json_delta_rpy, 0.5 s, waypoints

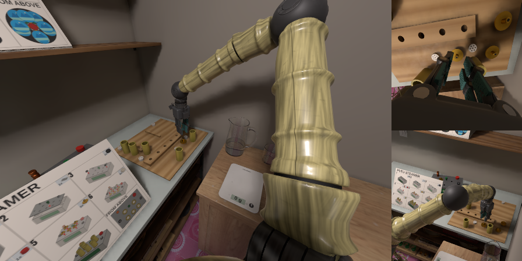R 717 -406 111, 0 0 -100, -1 -100 0, 26. Base. Camera 121 -54 572, 66 -50 -56, -60 -80 0

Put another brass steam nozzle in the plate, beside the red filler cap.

{"arm": {"position": {"x": -2.1, "y": -0.3, "z": -35.8}}}
